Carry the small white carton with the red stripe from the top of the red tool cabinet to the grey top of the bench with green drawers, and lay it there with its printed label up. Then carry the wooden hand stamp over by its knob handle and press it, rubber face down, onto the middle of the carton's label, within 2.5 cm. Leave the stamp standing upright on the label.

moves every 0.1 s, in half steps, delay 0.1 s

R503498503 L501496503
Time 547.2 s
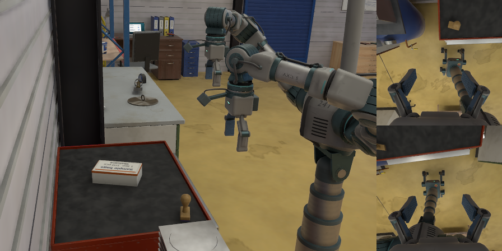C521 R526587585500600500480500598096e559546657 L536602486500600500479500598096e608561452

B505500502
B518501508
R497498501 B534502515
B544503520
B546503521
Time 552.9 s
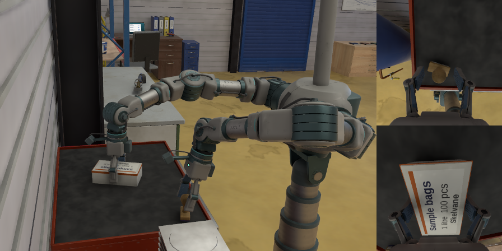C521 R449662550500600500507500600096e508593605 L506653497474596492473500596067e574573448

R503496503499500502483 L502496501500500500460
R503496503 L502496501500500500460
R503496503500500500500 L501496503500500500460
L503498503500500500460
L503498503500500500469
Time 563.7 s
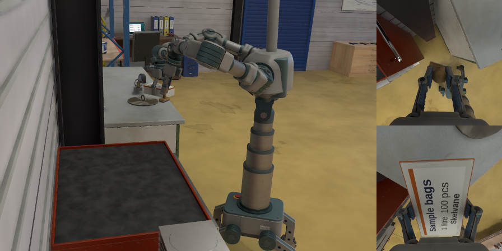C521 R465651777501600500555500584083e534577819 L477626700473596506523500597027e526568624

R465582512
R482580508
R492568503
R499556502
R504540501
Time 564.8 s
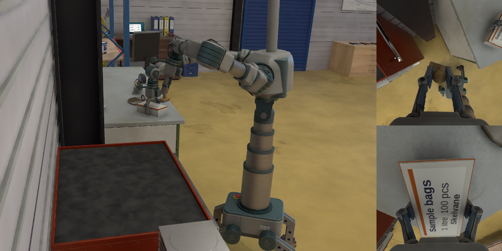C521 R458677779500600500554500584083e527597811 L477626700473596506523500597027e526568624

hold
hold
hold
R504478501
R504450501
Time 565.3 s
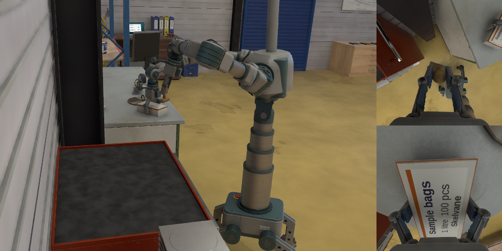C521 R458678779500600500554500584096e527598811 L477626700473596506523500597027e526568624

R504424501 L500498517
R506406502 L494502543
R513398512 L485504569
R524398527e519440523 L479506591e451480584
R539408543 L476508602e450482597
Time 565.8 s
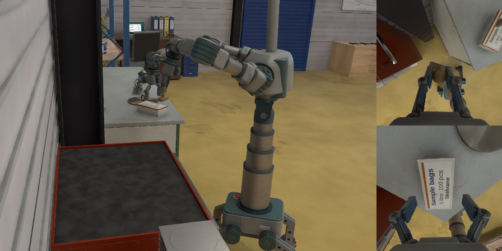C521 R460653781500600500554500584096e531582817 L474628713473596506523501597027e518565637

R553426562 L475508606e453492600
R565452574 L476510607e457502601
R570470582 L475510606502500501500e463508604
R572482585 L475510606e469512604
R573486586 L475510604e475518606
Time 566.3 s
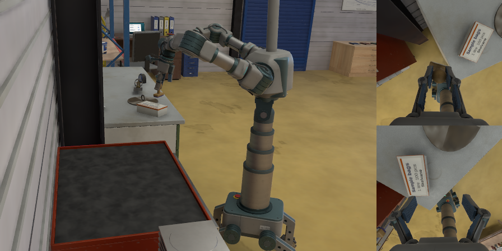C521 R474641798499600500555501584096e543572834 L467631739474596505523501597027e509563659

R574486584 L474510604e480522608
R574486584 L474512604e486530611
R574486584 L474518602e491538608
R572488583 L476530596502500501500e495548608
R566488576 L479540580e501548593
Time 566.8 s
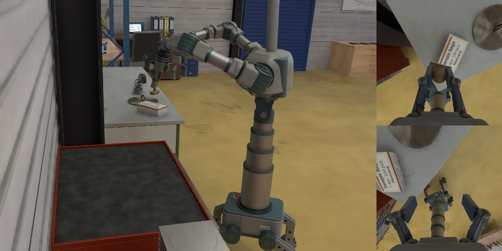C521 R493638821499600499555501584096e564569854 L459636768474596505523501597027e505570688

R558490564503500499500 L483550558e501552572
R546490551e547524534 L488548534
R535490536e534532529 L496542511
R523494522e518516514 L498526499
Re503506503 L500508496
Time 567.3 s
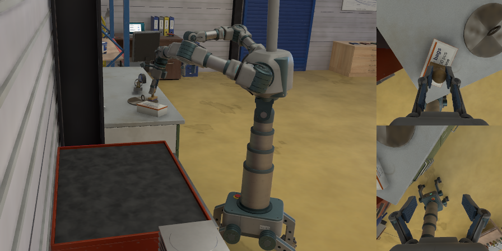C521 R506636837500600500554501584096e582574866 L456649780473596506523501597027e505581705

hold
hold
L503498497
hold
hold
R501496496
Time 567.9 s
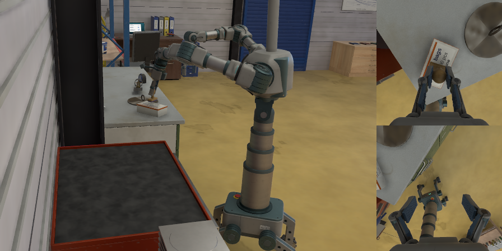C521 R507636837500600500554500584096e581575867 L456650780473596506523500597027e505581705

R500496496
hold
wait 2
L500506494
L497516490
L497520490
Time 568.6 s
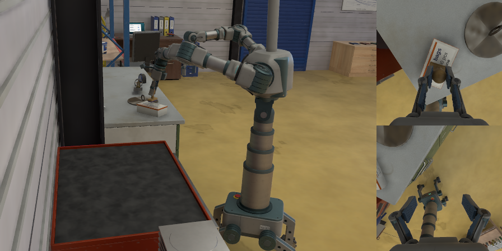C521 R506636837500600500554500584096e581574866 L456650780473596506523500597027e505582705

L500516496
L503514497
L503512497
L503510497
L501510496
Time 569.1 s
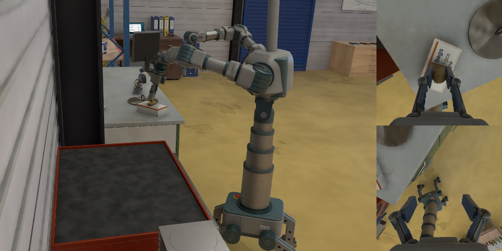C521 R506635837500600500554500584096e581574866 L455655779473596506523500597027e504585704

L501510496
L501510498
hold
hold
L501502498
L501496498501500498540
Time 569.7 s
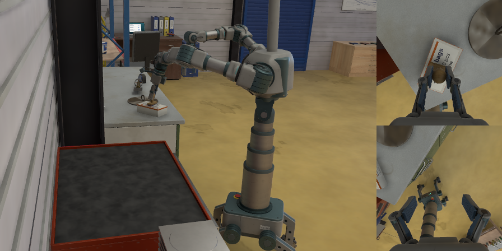C521 R506636837500600500554500584096e581574866 L455655779473596506523500597027e504585704

hold
L501496496
hold
hold
hold
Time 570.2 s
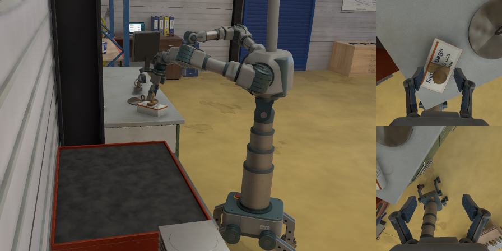C521 R506636837500600500554500584096e581574866 L455655779474596506523500597067e504585704

L503492497500500500529
L503468497
L503440497
L504418495e511464504
L507406492e514456503
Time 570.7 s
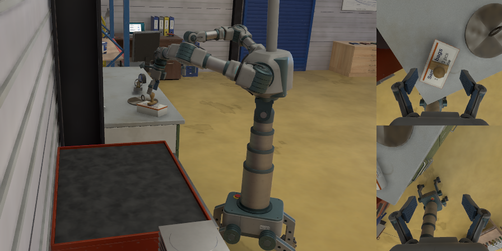C521 R506636837500600500554500584096e581574866 L455647779474596506523500597095e504582703

L520406482e512454487
L536416469e510452465
L545436458e507454455
L548454457500500500500
L541472463
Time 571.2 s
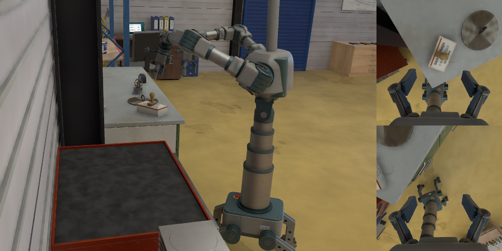C521 R506635837500600500554500584096e581574866 L464624771473596507523499597096e508565692

L528482473498500499500
L515492484
hold
hold
hold
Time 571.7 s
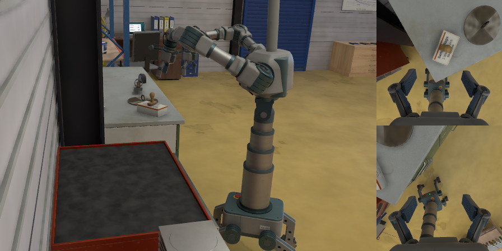C521 R506636837500600500554500584096e581574866 L468623768473596506523500597096e508563688

hold
L503496497
hold
L502496494
L502496494
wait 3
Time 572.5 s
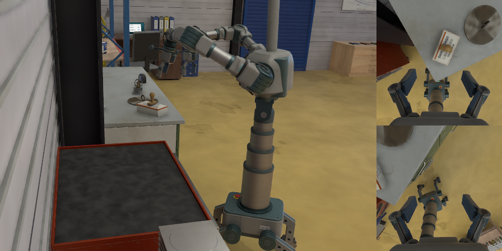C521 R506636837500600500554500584096e581574866 L468622768473596506523500597096e508563688

hold
hold
hold
hold
hold
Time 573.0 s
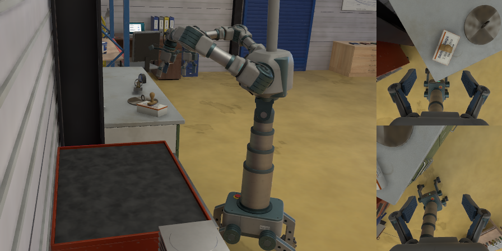C521 R506636837500600500554500584096e581574866 L468622768473596506523500597096e508563688

done
